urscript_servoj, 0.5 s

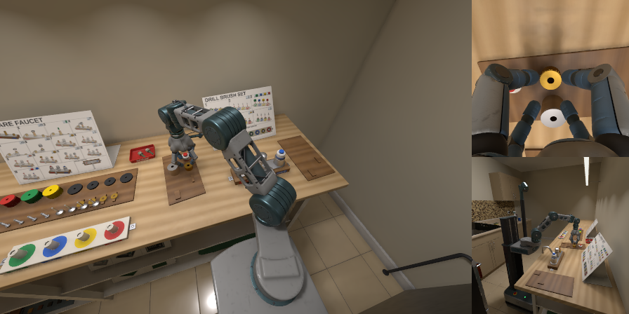R joints 13 -47 38 72 0 70 -101, 611 231 79, 0 0 -100, -72 70 0, 53, tips 0 -36 157, 36 0 157, 0 36 158, -36 0 157. Torso joints 572. Base. Head -16 47. Camera 17 141 683, 65 -19 -73, -28 -96 0
servoj([0.2252, -0.8278, 0.6703, 1.2547, -0.0022, 1.2141, -1.7663])
rq_move(171)
set_thumb([0.000, -0.036, 0.157])
set_index([0.036, 0.000, 0.157])
set_middle([0.000, 0.036, 0.158])
set_ring([-0.036, 0.000, 0.157])
set_torso([0.572])
set_base([0.000, 0.000, 0.0000])
set_head([-0.2792, 0.8215])

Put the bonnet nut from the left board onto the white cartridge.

servoj([0.2365, -0.8400, 0.7079, 1.2893, -0.0022, 1.1434, -1.7651])
set_middle([0.000, 0.037, 0.157])
set_head([-0.2772, 0.8204])
